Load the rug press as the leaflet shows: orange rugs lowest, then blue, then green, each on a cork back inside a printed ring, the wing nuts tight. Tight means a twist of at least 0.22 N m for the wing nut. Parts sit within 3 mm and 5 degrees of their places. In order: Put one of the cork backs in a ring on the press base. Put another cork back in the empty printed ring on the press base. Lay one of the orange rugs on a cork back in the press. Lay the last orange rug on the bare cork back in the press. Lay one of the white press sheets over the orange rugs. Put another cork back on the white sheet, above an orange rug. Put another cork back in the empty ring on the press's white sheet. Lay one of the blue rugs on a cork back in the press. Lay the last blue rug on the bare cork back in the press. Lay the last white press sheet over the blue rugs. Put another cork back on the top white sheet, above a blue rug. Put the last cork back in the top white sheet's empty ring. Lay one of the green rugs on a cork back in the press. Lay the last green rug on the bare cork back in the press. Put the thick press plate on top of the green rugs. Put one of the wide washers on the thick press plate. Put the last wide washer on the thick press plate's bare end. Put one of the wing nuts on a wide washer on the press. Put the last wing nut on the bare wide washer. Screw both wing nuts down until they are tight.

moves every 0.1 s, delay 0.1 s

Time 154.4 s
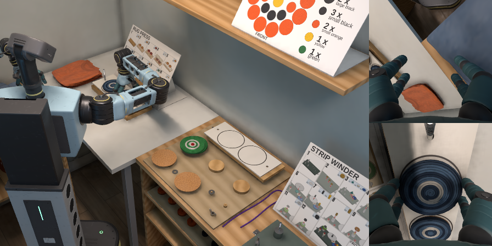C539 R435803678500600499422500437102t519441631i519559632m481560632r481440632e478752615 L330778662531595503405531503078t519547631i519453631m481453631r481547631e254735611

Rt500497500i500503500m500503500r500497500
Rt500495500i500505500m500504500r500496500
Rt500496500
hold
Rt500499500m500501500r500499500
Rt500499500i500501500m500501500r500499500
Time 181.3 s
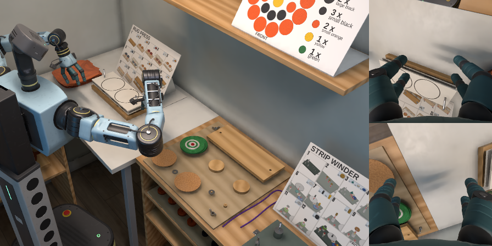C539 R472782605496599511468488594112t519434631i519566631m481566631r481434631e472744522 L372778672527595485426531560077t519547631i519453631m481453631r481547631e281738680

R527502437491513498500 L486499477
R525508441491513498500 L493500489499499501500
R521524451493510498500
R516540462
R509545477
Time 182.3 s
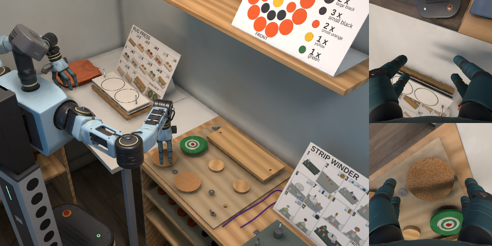C539 R485800576500600500485500599112t519434631i519566631m481566631r481434631e460736505 L368778664527595485424531557077t519547631i519453631m481453631r481547631e278738678

hold
R499509499e501504500
R498519498
R498525498
R498524498
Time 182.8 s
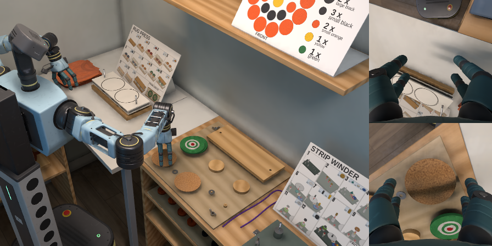C539 R485806576500600500485500599112t519434631i519566631m481566631r481434631e460737505 L368778664527595485424531557077t519547631i519453631m481453631r481547631e278738678

R499516499
hold
hold
Rt500505500i500495500m500495500r500505500
hold
hold
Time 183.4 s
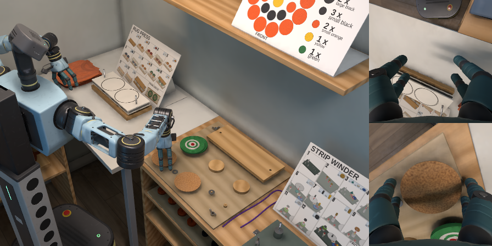C539 R485810576500600500485500599111t519437632i519564631m481564631r481436631e461737505 L368778664527595485424531557077t519547631i519453631m481453631r481547631e278738678

Rt500504500i500496500m500496500r500504500
Rt500504500i500496500m500496500r500504500
Ri500496500m500496500r500504500
Rt499500500i500499500m500499500r500501500
Rt500503501i500493502m500493502r500506502
Rt500505501i500492502m500492502r500508502
Rt500506501i500491502m500491502r500509502
R498498500i500493501
R498491500
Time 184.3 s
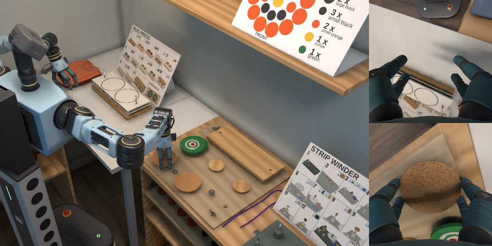C539 R485810576500600500485500599097t519443632i519557632m481557632r481443632e461737505 L368778664527595485424531557077t519547631i519453631m481453631r481547631e278738678

R499482500
R500477499
R500476499
R499484499
R500491500
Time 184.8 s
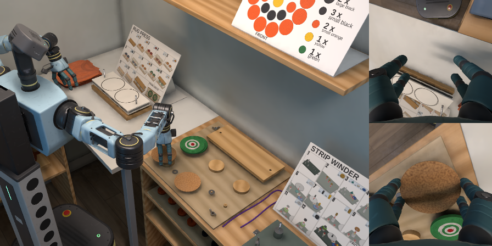C539 R485802576500600500485500599097t519443632i519557632m481557632r481443632e460737504 L368778664527595485424531557077t519547631i519453631m481453631r481547631e278738678

hold
hold
hold
R499487499
R498473501
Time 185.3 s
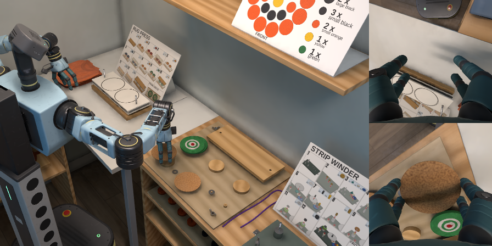C539 R485801576500600500485500599097t519443632i519557632m481557632r481443632e460737504 L368778664527595485424531557077t519547631i519453631m481453631r481547631e278738678

R495457508
R491451517500502500500
R486459527500507500500
R482474536500513501500
R477488546500516501500
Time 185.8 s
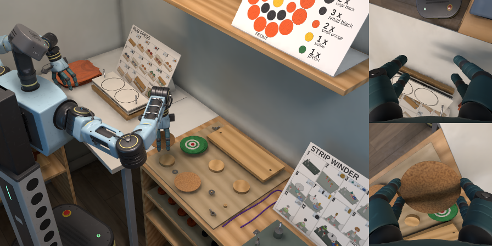C539 R482784582501600500489500599097t519443632i519557632m481557632r481443632e465739510 L368778664527595485424531557077t519547631i519453631m481453631r481547631e278738678

R473495554500518500500
R470499559500518500500
R469499561500518500500e524518567
R468500561501518500500e518513567
R468500560501518500500e511512569
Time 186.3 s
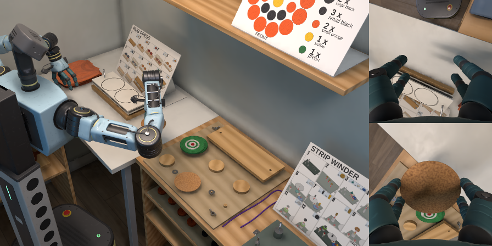C539 R471782606500600499516501599097t519443632i519557632m481557632r481443632e477747536 L368777664527595485424531557077t519547631i519453631m481453631r481547631e278738678

R469500559501517500500e506505566
R469499560501517500500e501498564
R470499560501518500500e496488562
R469499560501518499500e490489563
R470499560501518499500e485491561
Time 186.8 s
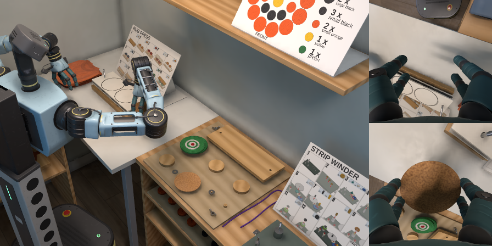C539 R457782633499600499542502591097t519443632i519557632m481557632r481443632e477746565 L368778664527595485424531557077t519547631i519453631m481453631r481547631e278738678

R470500560502517499500e480496559
R470500560502517500500e475495558
R470500560502518500500 L500499499
R471500558502519500500
R473502555502519499500
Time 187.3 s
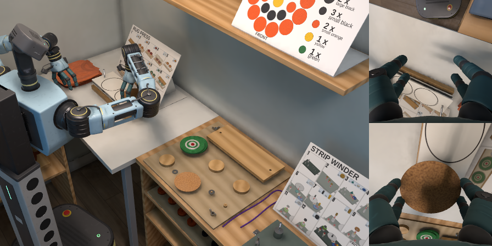C539 R446782657499600498562502578097t519443632i519557632m481557632r481443632e469744586 L368778664527595485424531557077t519547631i519453631m481453631r481547631e278738678

R476509549502516499500
R479517541502512499500
R486525528502507500500
R493528515
R499522505
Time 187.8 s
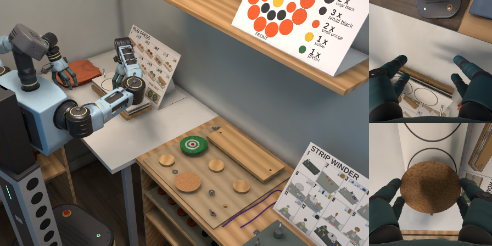C539 R435788678500600498578501562097t519443632i519557632m481557632r481443632e452745605 L367778664527595485424531557077t519547631i519453631m481453631r481547631e278738678

hold
hold
hold
hold
hold
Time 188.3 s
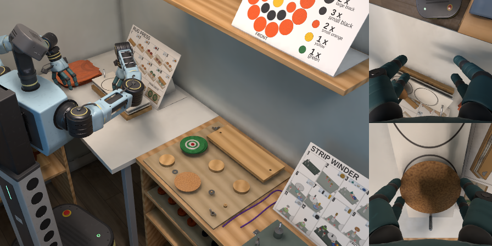C539 R435793679500600500578500562097t519443632i519557632m481557632r481443632e452747605 L368778664527595484424531557077t519547631i519453631m481453631r481547631e278738678

hold
hold
R501499498
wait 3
R500506498
R500512498
R500516498t499505501i501492501m501493501r501507501
R500515498t499504501i501494501m501495501r501505501
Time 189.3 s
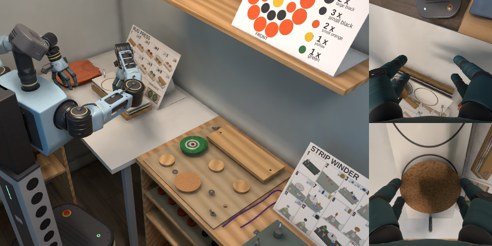C539 R435795679500600500578500562097t519443632i519557632m481557632r481443632e452748604 L368778664527595484424531557077t519547631i519453631m481453631r481547631e278738678

R500510498t500501500i500498500m500498500r500502500
R500505498t500499500i500501500m500501500r500499500
Rt501497500i500503500m500503500r500497500
Rt500495501i500505501m500505501r500495501
Rt500492500i500508500m500507500r500493500
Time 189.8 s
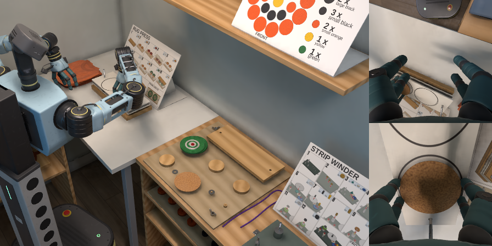C539 R435799678500600500578500562102t519441632i519559631m481559632r481441632e453750604 L368778664527595484424531557077t519547631i519453631m481453631r481547631e278738678

Ri500506500
Rt500497499m500505499
Rm500502499
R500497498
R500496498
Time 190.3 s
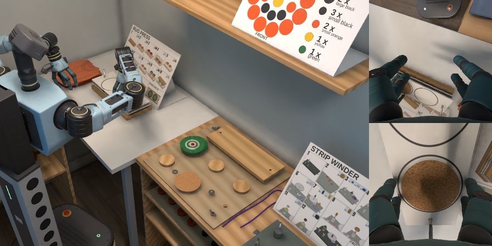C539 R435799678500600500578500562112t519434631i519566631m481566631r481434632e453750604 L368778664527595484424531557077t519547631i519453631m481453631r481547631e278738678

R500496499
hold
hold
hold
R501487498e500491501
R502474495
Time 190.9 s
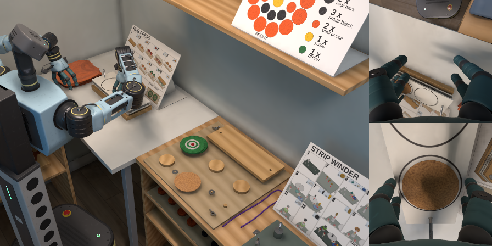C539 R435798679499600500578501562112t519434631i519566631m481566631r481434632e453749604 L368778664527595484424531557077t519547631i519453631m481453631r481547631e278738678

R509460482
R517457467
R528467449
R535482436e544498447
R539494429499500500500
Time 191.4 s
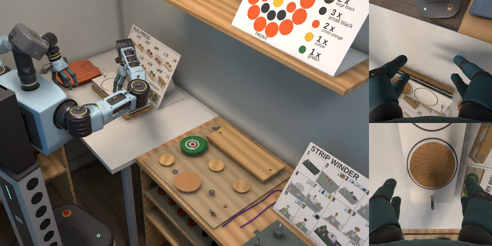C539 R441783667500600501578499562112t519434631i519566632m481566631r481434632e465744592 L368778664527595484424531557077t519547631i519453631m481453631r481547631e278738678

R539498427r500499499
R539500427
R539500427
R539500426
R539500426
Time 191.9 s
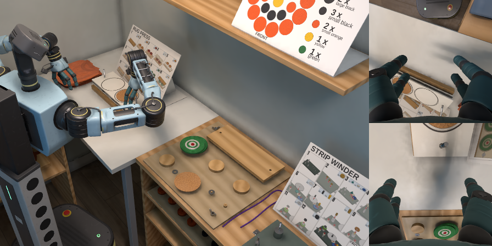C539 R457782640500600502578499562112t519434631i519566632m481566631r481434631e476746567 L368777664527595484424531557077t519547631i519453631m481453631r481547631e278738678

R539500426
R539500427
R539500427
R539500427
R539500427
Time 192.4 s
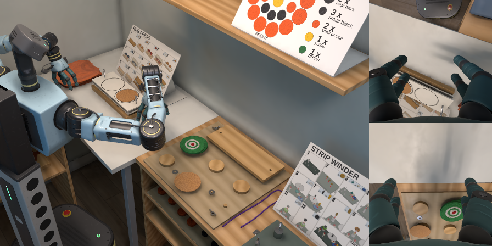C539 R475782605500600501578499562112t519434631i519566632m481566631r481434631e474744527 L368777664527595484424531557077t519547631i519453631m481453631r481547631e278738678

R539500427
R539500427
R539499427
R538499427e467492462
R538500427
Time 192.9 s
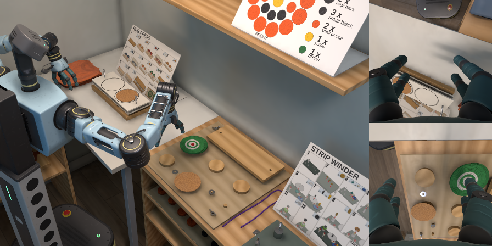C539 R492782574500600501578500562112t519434631i519566632m481566631r481434631e459739503 L368777664527595484424531557077t519547631i519453631m481453631r481547631e278738678

R538502427
R537508429
R531525441
R523541456
R512547474
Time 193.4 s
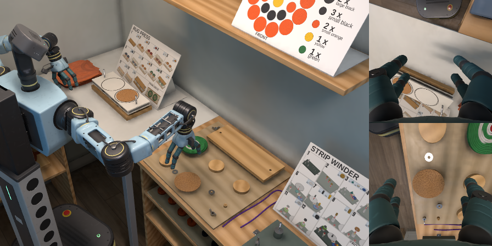C539 R508787546499600501578500562112t519434631i519566632m481566631r481434631e450737495 L368777664527595484424531557077t519547631i519453631m481453631r481547631e278738678

R505540487e498504498
R500525495e499503499
R499511499
hold
hold
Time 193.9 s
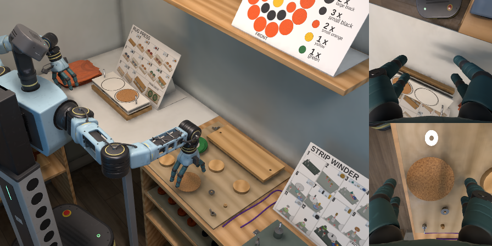C539 R510801541500600500578500562112t519434631i519566632m481566631r481433631e450737495 L368777664527595485424531557077t519547631i519453631m481453631r481547631e278738678

hold
hold
hold
R498499501
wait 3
R498509500
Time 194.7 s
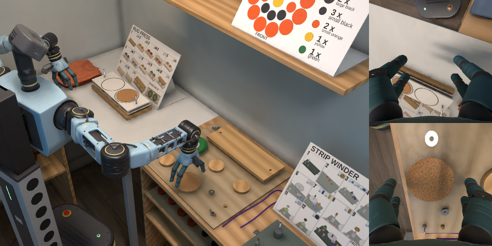C539 R510800541500600500578500562112t519434631i519566632m481566631r481433631e450737495 L368777664527595485424531557077t519547631i519453631m481453631r481547631e278738678

R498518500
R498525500
R498524499
R498516499
hold
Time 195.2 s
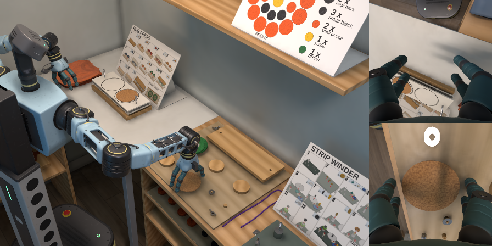C539 R509809541500600500578500562112t519434631i519566632m481566631r481433631e451738496 L368777664527595485424531557077t519547631i519453631m481453631r481547631e278738678

R499501500
Rt500505500i500495499m500494500r500506500
hold
Rt500505500r500506500
Rt500504500i500495500m500495500r500505500
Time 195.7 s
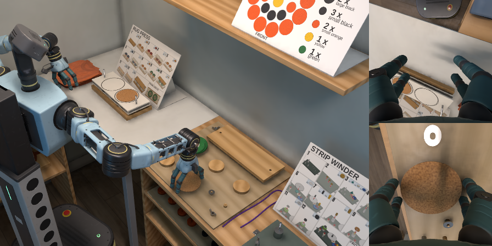C539 R510810542500600500578500562106t519439631i519561631m481561631r481439631e451738496 L368777664527595485424531557077t519547631i519453631m481453631r481547631e278738678

Rt500503500i500497500m500497500r500503500
Rt500504501i500493502m500493502r500507502
Rt500506501i500490502m500490502r500510502
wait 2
R499499500t500505501r500509502
R499498501
R499490500
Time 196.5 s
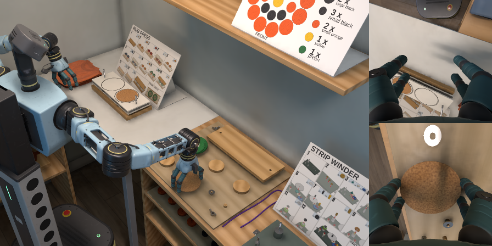C539 R510810542500600500578500562098t519443631i519557632m481557632r481443632e451738496 L368777664527595485424531557077t519547631i519453631m481453631r481547631e278738678

R499482500
R499476499
R499477499
R499483499
hold
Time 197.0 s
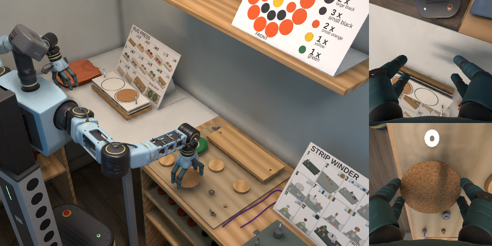C539 R509802541500600500578500562098t519443631i519557632m481557632r481443632e449737495 L368777664527595485424531557077t519547631i519453631m481453631r481547631e278738678

R499497500
hold
hold
R499486500 L505500509
R498472501 L513500520
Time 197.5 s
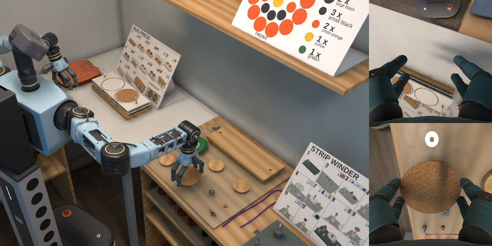C539 R510801542500600500578500562098t519443631i519557632m481557632r481443632e450737495 L368777664527595485424531557077t519547631i519453631m481453631r481547631e278738678

R496456509e502502501 L523500534
R492451520e507503505 L529500541
R486459537500502500500e514504510 L528500540
R480474550500505500500e520503516 L523500532
R476487559500507500500e525505521 L513499520
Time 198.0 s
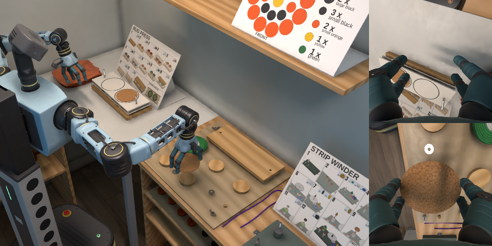C539 R507784550500600500579500561098t519443632i519557632m481557632r481443632e453738497 L379778679526595484424531557077t519547631i519453631m481453631r481547631e290738684

R473495562500507501500
R473498564500506501500
R473499565500506500500
R474499565501506500500
R474499565501506500500
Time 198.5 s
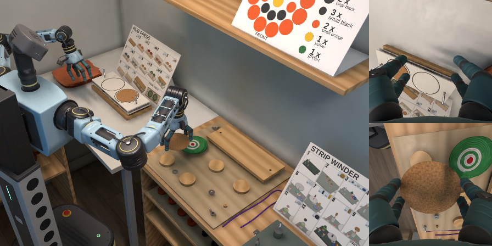C539 R496782577500600499585500553098t519443632i519557632m481557632r481443632e466741511 L381777682527595484424531557077t519547631i519453631m481453631r481547631e291738685

R474499564501506500500
R474499564501506500500
R474499564501506500500e522507557
R474499564501505500500
R474499564501505500500
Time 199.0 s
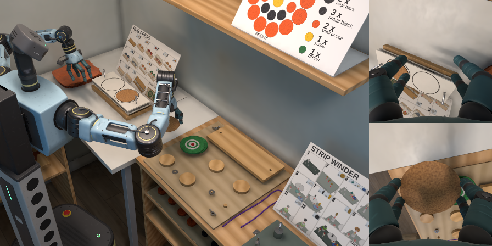C539 R486782605500600499589501545098t519443632i519557632m481557632r481443632e477745534 L381777682527595485424531557077t519547631i519453631m481453631r481547631e291737685

R474499564501505500500
R474499564501506500500 L499500499
R474499564501506499500
R474499563501506499500
R474499563501506499500e486497564
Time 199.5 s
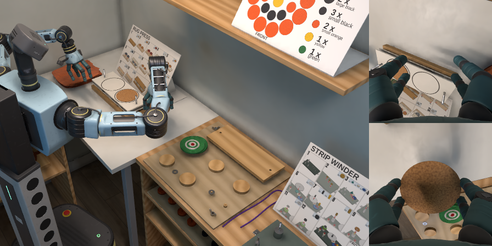C539 R475782633500600499593501537098t519443632i519557632m481557632r481443632e477746563 L381778682527595485424531557077t519547631i519453631m481453631r481547631e291737685

R474499564501506500500e481493562
R474499564501506500500
R475500563502506499500
R476499561502505499500
R479499553502505499500
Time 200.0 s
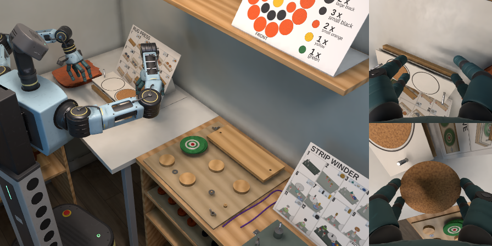C539 R464782661499600498596501528098t519443632i519557632m481557632r481443632e466743590 L381778682527595485424531557077t519547631i519453631m481453631r481547631e291737685

R484499541
R491499524501502499500
R497499510
hold
hold
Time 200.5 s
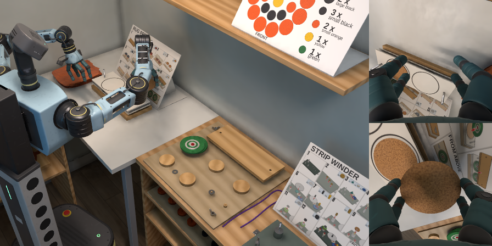C539 R458781675499600499597501524098t519443632i519557632m481557632r481443632e457741600 L381778682527595484424531557077t519547631i519453631m481453631r481547631e291737685

hold
R500500499501500499500
hold
B500499504
B499498515
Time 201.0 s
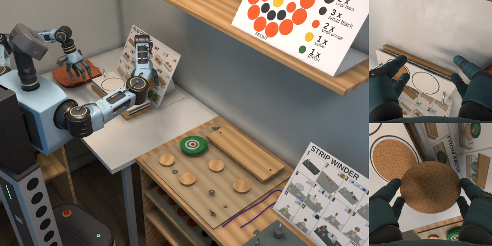C539 R459781676500600500597500524098t519443632i519557632m481557632r481443632e457741600 L381778682527595484424531557077t519547631i519453631m481453631r481547631e290737684

R500499498 B499495531
Rt499506501i501492501m501491501r501508501 B498492546
B498490558
B498489567
B498488571
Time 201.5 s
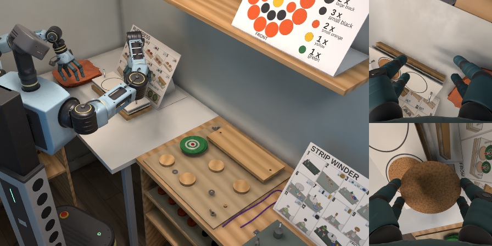C539 R444781688500600500592500539097t518443631i519557631m481557631r481443631e454741615 L366777683529595489416531545077t519547631i519453631m481453631r481547631e275737669

B497488571
B497489567
B498491559
B499493547
B499495532
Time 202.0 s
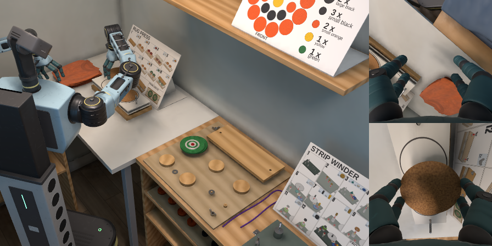C539 R418781702501600500580499560097t518444631i519557631m481557631r481443631e445741633 L343777679531595496408531523077t519547631i519453631m481453631r481547631e258737645

B499497515
R501500498500500501500
R502499498
hold
hold
